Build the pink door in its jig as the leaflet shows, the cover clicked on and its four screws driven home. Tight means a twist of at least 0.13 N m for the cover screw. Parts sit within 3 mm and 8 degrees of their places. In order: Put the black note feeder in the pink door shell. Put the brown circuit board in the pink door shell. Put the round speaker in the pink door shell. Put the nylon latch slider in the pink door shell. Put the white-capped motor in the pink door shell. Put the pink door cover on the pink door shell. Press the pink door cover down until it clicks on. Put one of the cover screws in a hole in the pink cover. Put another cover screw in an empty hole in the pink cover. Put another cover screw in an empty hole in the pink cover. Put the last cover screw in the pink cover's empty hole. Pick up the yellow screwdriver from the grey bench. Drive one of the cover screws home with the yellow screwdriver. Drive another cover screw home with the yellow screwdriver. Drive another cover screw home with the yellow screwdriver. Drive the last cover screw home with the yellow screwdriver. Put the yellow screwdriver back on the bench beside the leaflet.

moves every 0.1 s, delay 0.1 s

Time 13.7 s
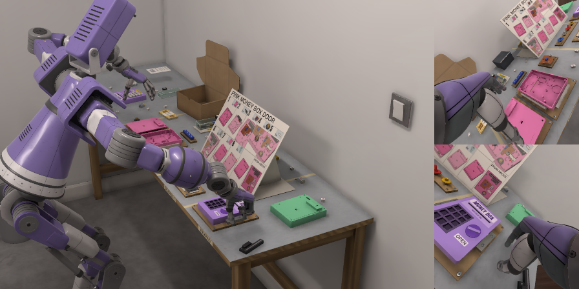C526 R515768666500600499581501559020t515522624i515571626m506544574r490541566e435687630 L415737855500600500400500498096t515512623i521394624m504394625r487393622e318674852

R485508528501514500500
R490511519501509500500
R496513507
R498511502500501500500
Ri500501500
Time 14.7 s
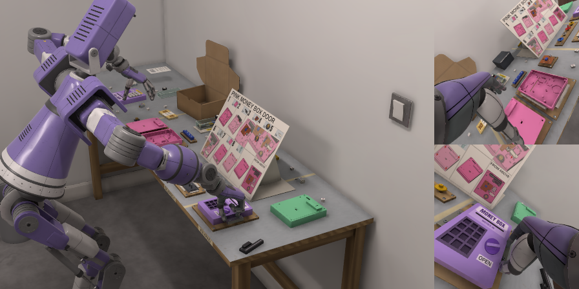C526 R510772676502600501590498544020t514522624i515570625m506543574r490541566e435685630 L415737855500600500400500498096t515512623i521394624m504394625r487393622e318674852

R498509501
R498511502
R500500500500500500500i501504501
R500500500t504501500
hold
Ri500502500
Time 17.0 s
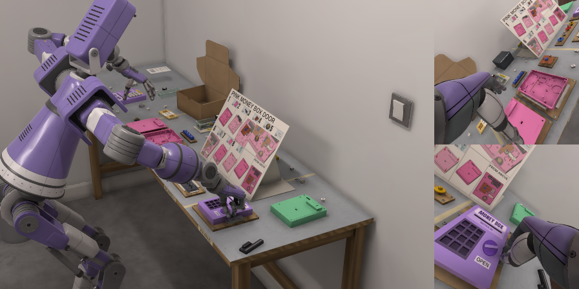C526 R511770675502600501590498544000t514539625i516554626m506543574r490541566e434684630 L415737855500600500400500498096t515512623i521394624m504394625r487393622e318674852

Rt501506498i501491497m500500499r500500499
Rt501510496i502487495m500500497r500500497
hold
Rm500500497r500500497
Ri502489496m500500497r500500497
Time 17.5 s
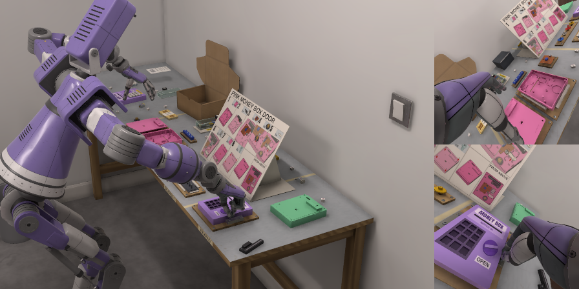C526 R510770676502600501589498545000t514541624i517551625m506543571r490541563e434684630 L415737855500600500400500498096t515512623i521394624m504394625r487393622e318674852

Rm500500497
Rt502509497m500500497r500500497
Rm500500497
Rm500500497r500501497
R500499499
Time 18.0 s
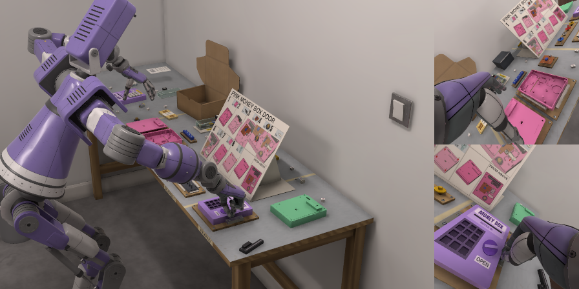C526 R510770675502600501590498545000t514541624i517551625m506544566r490541559e434684630 L415737855500600500400500498096t515512623i521394624m504394625r487393622e318674852

R501493495t502502499i501496499m500500501r500500501
R504486490t501490500i499510500m500500506r500499505
R508484482t500483500i498519500m500500506r500499508
R511487475t500483501i498520500m500500506
R516489464t500489500i499513500m500500502
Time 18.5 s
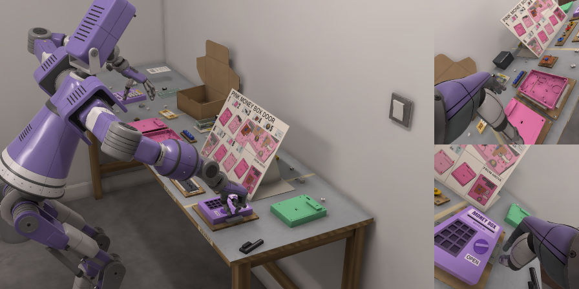C526 R513764668502600501590498544014t515527624i515567626m506543572r490540565e432681630 L415737855500600500400500498096t515512623i521394624m504394625r487393622e318674852

R521490457m500500502
R522493452500496500500
R520496451499491500500
R516500456499483500500m500500501
R512504464499478500500
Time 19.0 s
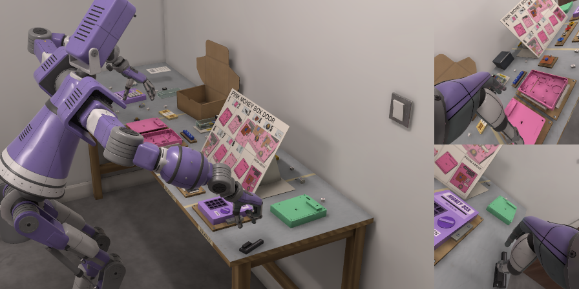C526 R523761644501600501583499555020t515522624i515572626m506543574r490541566e435688630 L415737855500600500400500498096t515512623i521394624m504394625r487393622e318674852

R508505474500480499500
R504504482499486499500
R502502491499493500500
hold
hold
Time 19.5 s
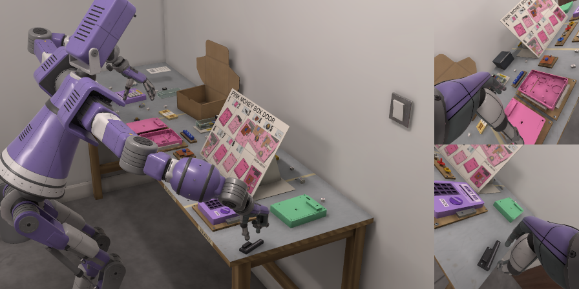C526 R526763637502600501569498572021t515522624i515572626m506543574r490541566e443695635 L415737855500600500400500498096t515512623i521394624m504394625r487393622e318674852

hold
R495506504
R491513508
R491516509
R492517508
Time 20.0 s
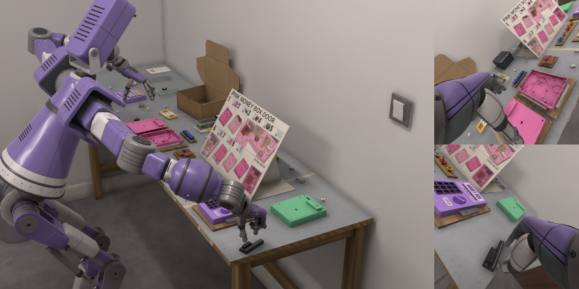C526 R523766639501600501569499572021t515522624i515572626m506543574r490541566e442694634 L415737855500600500400500498096t515512623i521394624m504394625r487393622e318674852

R495516505
R498514502
R500508500
hold
hold
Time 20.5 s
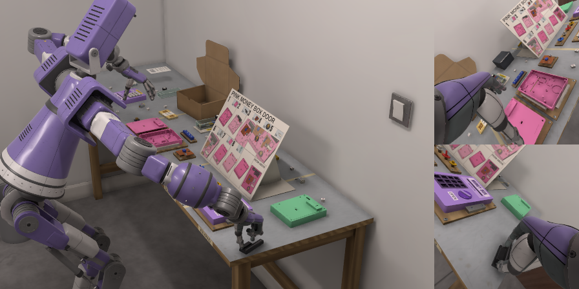C526 R522772640501600501569499572021t515522624i515572626m506543574r490541566e441695634 L415737855500600500400500498096t515512623i521394624m504394625r487393622e318674852

hold
R500501500
R500503500
R500504500
R500504500
R500505500
R500505500
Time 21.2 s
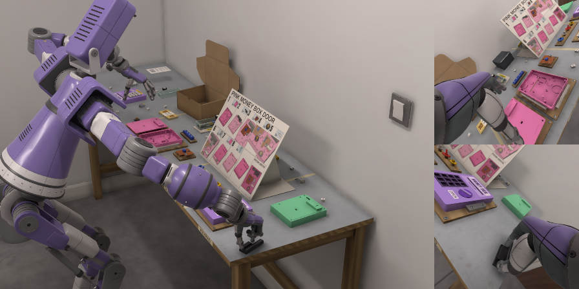C526 R522774640502600501569498572020t515522624i515571625m506543574r490541566e442696634 L415737855500600500400500498096t515512623i521394624m504394625r487393622e318674852

R500498500
hold
hold
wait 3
R501501500
R501503500
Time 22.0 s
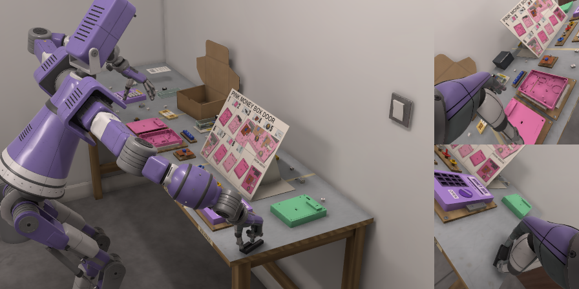C526 R522774640501600501569499572020t515522624i515572626m506543574r490541566e442696634 L415737855500600500400500498096t515512623i521394624m504394625r487393622e318674852

R500504500
R500504500
R500500500
hold
Rt500500501
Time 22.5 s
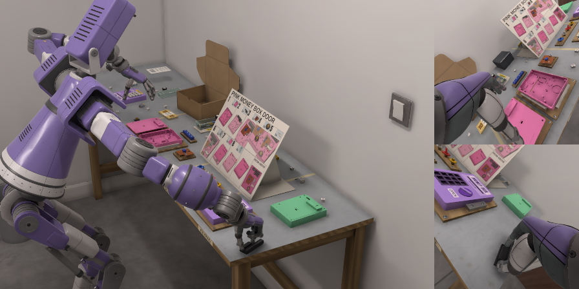C526 R522775640501600501569499572020t515522624i515572626m506543574r490541566e442696634 L415737855500600500400500498096t515512623i521394624m504394625r487393622e318674852

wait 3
Rt500502500i500499500
Rt500506500i500495500
R501501499
Rt500502500i500499500
R501501500t500506498i500494498m500500499
Rt500510497i501490497m500500497r500500497
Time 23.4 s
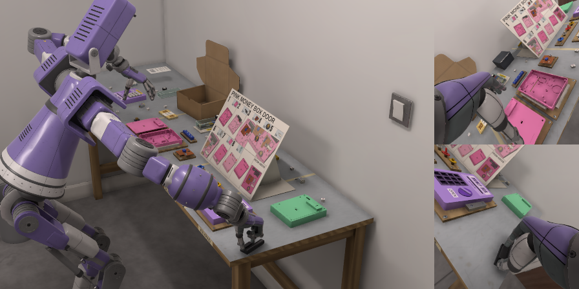C526 R522774640501600501569499572018t515524625i515571626m506543574r490541566e442696634 L415737855500600500400500498096t515512623i521394624m504394625r487393622e318674852

Rt500512497i501489497
Rt501512497m500500497r500500497
Rm500500497r500500497
Rm500500497
Rm500500497r500500497
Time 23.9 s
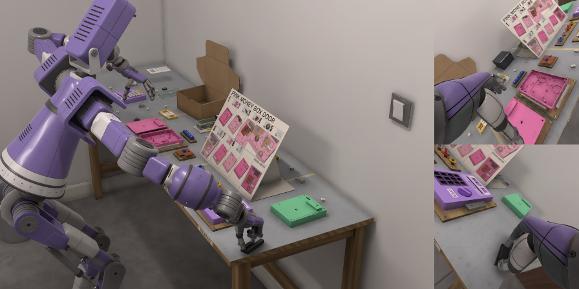C526 R522774640502600501569498572017t514524624i515569625m506543569r490541561e442696634 L415737855500600500400500498096t515512623i521394624m504394625r487393622e318674852

hold
Rm500500497r500501497
hold
Rm500500497r500501498
hold
R500499500m500501498r500501498
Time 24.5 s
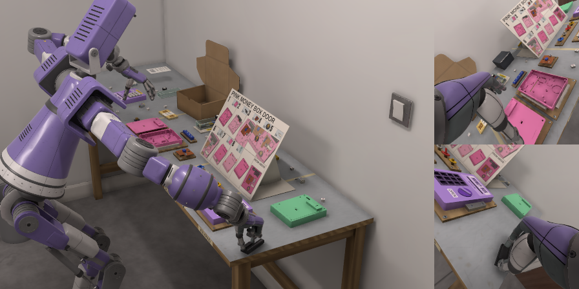C526 R522774640502600501569498572017t514524624i515569625m506543565r490542557e442696634 L415737855500600500400500498096t515512623i521394624m504394625r487393622e318674852

R500492500
R500482501
R497478506500499500500
R494481515500497500500
R489486529500494500500
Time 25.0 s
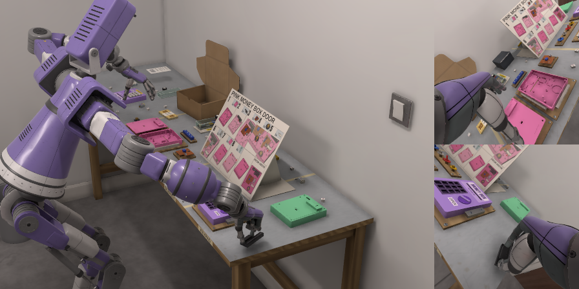C526 R521767643502600501568499573018t514524624i515569625m506544563r490543556e439692632 L415737855500600500400500498096t515512623i521394624m504394625r487393622e318674852

R484492542500492500500
R481495550500491500500
R480496554500490500500
R481496554500490500500
R481495554501490500500
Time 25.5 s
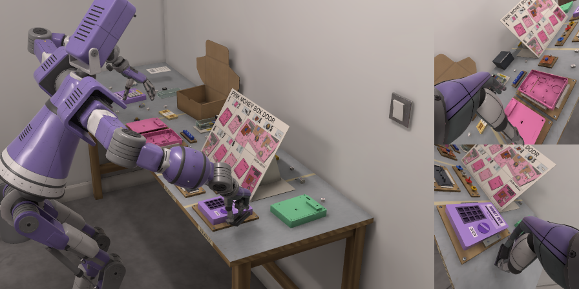C526 R512764669502600500555499584018t514524624i515569625m506544563r490543556e435686630 L415737855500600500400500498096t515512623i521394624m504394625r487393622e318674852

R480495554501490500500
R480496553500490500500
R480496554500490500500
R481497554501490501500
R481498554501490501500
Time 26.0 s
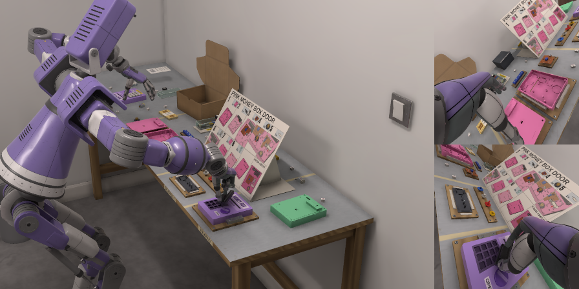C526 R502762695502600500540499592017t514524624i515569625m506544563r490543556e437688631 L415737855500600500400500498096t515512623i521394624m504394625r487393622e318674852

R480499553500490500500
R479499554500490500500
R481500553501490500500
R481500554501490500500e524525521
R480500555500490500500e527524526
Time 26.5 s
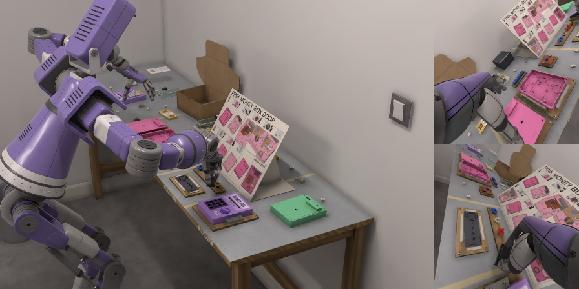C526 R490761726501600501521499598017t514524624i515569625m506544563r490543556e449702640 L415737855500600500400500498096t515512623i521394624m504394625r487393622e318674852

R480499554500490500500e527525530
R480500553500490500500
R481500552500490500500
R480500554500490500500
R480500555500490500500
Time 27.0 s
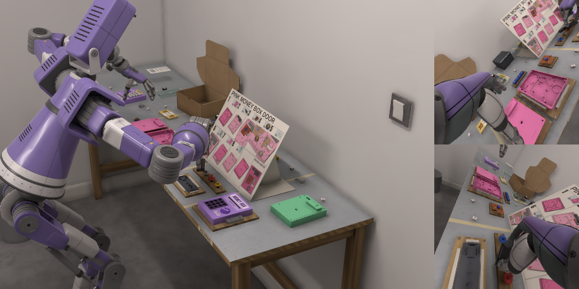C526 R480761755501600501503499600017t514524624i515569625m506544563r490543556e463715659 L415737855500600500400500498096t515512623i521394624m504394625r487393622e318674852

R480501555500490500500
R481501553501490499500e517513550
R480502553501490500500e514509551
R480501554500490500500
R480502553500490500500
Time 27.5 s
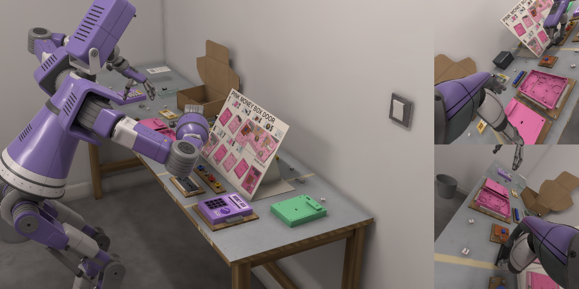C526 R469762783501600500484500599017t514524624i515569625m506544563r490543555e471722686 L415737855500600501400500498096t515512623i521394624m504394625r487393622e318674852

R479503554500490499500
R480503553501490499500
R481503553501490500500
R481503553500491500500
R481503552500491500500
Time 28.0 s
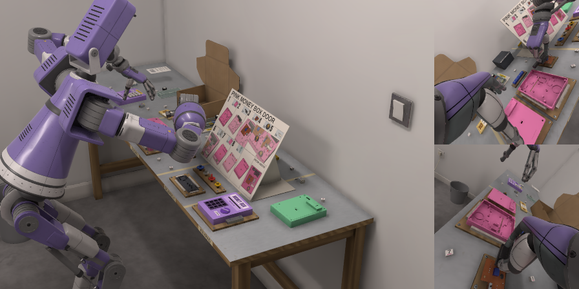C526 R459764812501600500466500594017t514524624i515569625m506544563r490543556e470724717 L415737855500600500400500498096t515512623i521394624m504394625r487393622e318674852

R482502548501491499500
R486501537501493499500
R491501525501495500500e491493527
R496501512
hold
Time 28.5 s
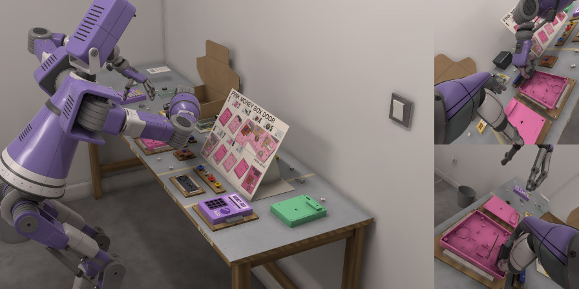C526 R452764829501600501456500590017t514524624i515569625m506544563r490543555e464722735 L415737855500600500400500498096t515512623i521394624m504394625r487393622e318674852

R500500500
hold
R501501500500501500500
R501507498499503500500
R501512495499505500500
R501509496
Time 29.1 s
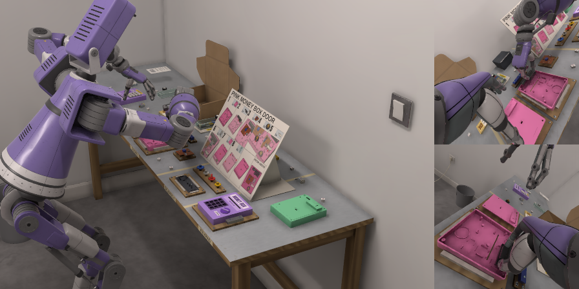C526 R453767829501600500459500591017t514524624i515569625m506544563r490543555e464723734 L415738855500600500400500498096t515512623i521394624m504394625r487393622e318674852

hold
hold
hold
R500502500
R500503500
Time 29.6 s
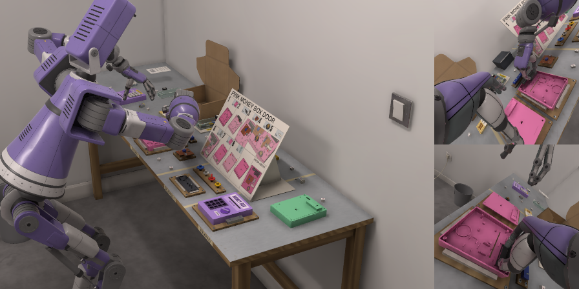C526 R453768828501600500460500592015t515526624i515568625m506544563r490543555e464724734 L415737855500600500400500498096t515512623i521394624m504394625r487393622e318674852

R500505500
R500506501
R500500500
Rt499509498m500501499
hold
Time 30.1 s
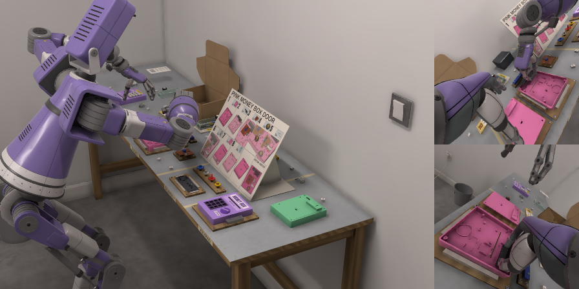C526 R453768828501600500460501592015t515526624i515568625m506544563r490543555e464724734 L415737855500600500400500498096t515512623i521394624m504394625r487393622e318674852

hold
hold
hold
Rt499508499i501492499
R500502501
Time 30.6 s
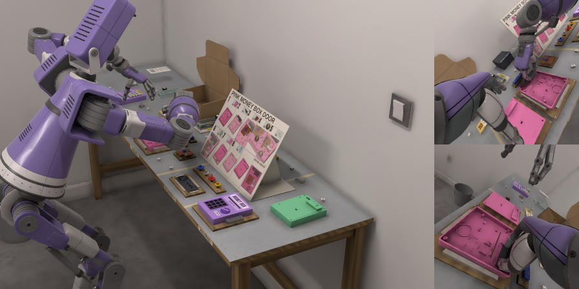C526 R453768828501600500460500592016t515526624i515568625m506545562r490543555e464724734 L415737855500600500400500498096t515512623i521394624m504394625r487393622e318674852

R500503501
R500500500t500509498i502491498
hold
hold
hold
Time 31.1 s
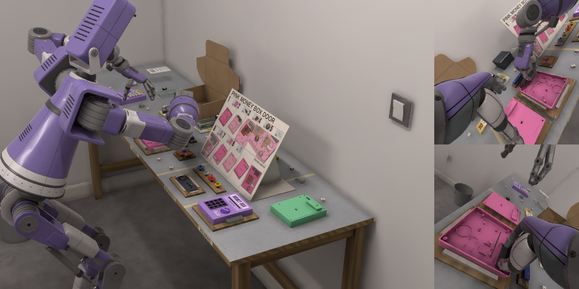C526 R452768828501600500460501592016t515526624i516568625m506545562r490543555e464724734 L415737855500600500400500498096t515512623i521394624m504394625r487393622e318674852

hold
hold
R501498501499500502500t500508498i501492498
R501497501498500504500
R501497502498500505500
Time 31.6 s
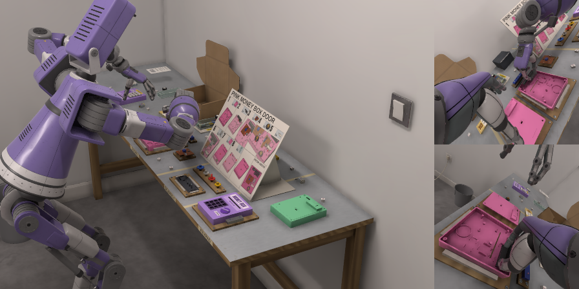C526 R453768828498600499460501592016t514526624i516568625m506545562r490543555e464724735 L415737855500600500400500498096t515512623i521394624m504394625r487393622e318674852

R501499502498500506500
R501499502497500506500
R501500501497500505500
R501500502497500505500
R501500501497500506500t501509498i500492498
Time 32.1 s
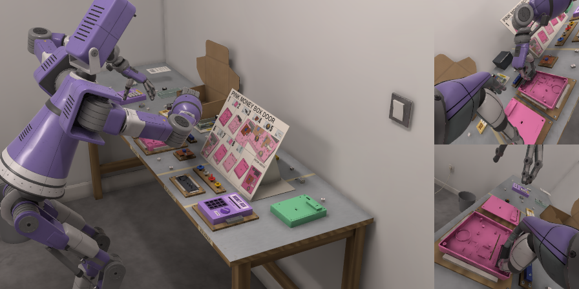C526 R453767829488599494460501592016t514526624i516568625m506545562r490543555e462723738 L415737855500600500400500498096t515512623i521394624m504394625r487393622e318674852

R501500502497500506500t501510498
R501500502497500505500e498493508
R501500502497501505500i501491498
R501501501497501506500e499492508
R501501501497500506500
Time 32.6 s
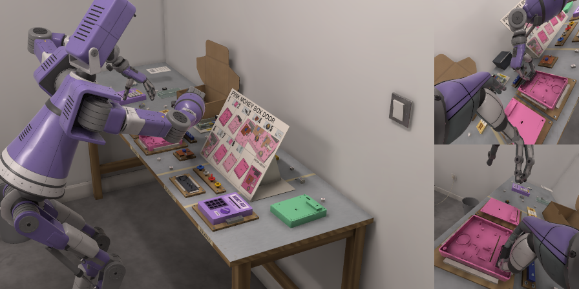C526 R453767830478597488461502592016t514526624i515568625m506545562r490543555e460720743 L415737855500600500400500498096t515512623i521394624m504394625r487393622e318674852

R502500502497500505500
R500501502497500505500e496494509
R500501501498500505500
R501500501
hold
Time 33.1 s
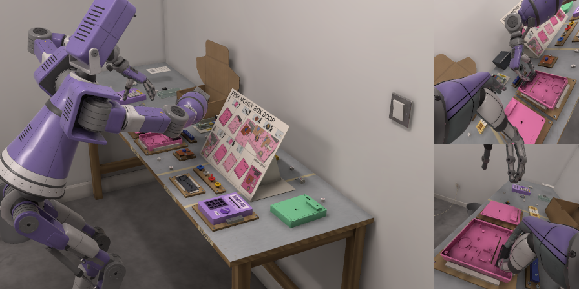C526 R453768830470594484460503592016t514526624i515568625m506545562r490543555e459717747 L415737855500600500400500498096t515512623i521394624m504394625r487393622e318674852

hold
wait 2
R500501499501500499500e503497497
R499501499502499499500e505497495
R499501499503499498500e506498495
R499502500
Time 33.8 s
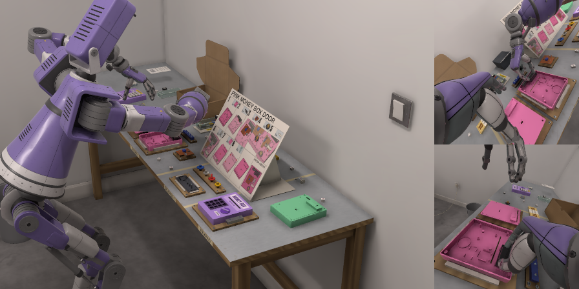C526 R453768830471595486460502591016t514526624i515568625m506545562r490543555e460717745 L415738855500600500400500498096t515512623i521394624m504394625r487393622e318674852

R500501500503499498500
Re504498495
R500502499502499499500
R500503500502499499500e503496497
R499505500e502497498
